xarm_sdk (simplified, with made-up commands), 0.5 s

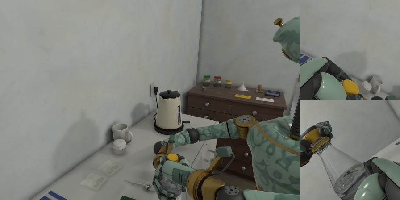R 464 15 136, -41 91 -8, 91 41 -2, 27, tips 8 18 102, 17 58 104, 2 57 106. L 471 -15 229, -29 -91 -28, -95 31 -2, 8, tips 14 -24 103, 13 -52 105, 6 -39 51. Camera 634 384 552, -23 -91 -34, -97 25 -1
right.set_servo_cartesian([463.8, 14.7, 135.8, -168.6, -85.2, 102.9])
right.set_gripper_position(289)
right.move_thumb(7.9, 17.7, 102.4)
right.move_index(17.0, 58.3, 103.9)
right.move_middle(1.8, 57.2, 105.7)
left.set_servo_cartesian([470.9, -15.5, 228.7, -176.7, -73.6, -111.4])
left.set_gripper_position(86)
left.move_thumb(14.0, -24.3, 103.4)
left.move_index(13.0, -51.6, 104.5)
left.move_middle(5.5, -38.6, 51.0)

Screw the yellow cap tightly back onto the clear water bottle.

right.set_servo_cartesian([463.1, 14.5, 136.7, -169.2, -85.0, 103.8])
right.set_gripper_position(133)
right.move_thumb(18.2, 62.3, 80.2)
right.move_index(16.6, 24.9, 89.6)
right.move_middle(3.6, 38.9, 97.5)
left.set_servo_cartesian([469.3, -15.6, 229.1, -177.1, -73.6, -111.6])
left.set_gripper_position(0)
left.move_thumb(12.4, -40.4, 97.5)
left.move_index(15.1, -38.2, 99.7)
left.move_middle(5.5, -37.6, 52.8)
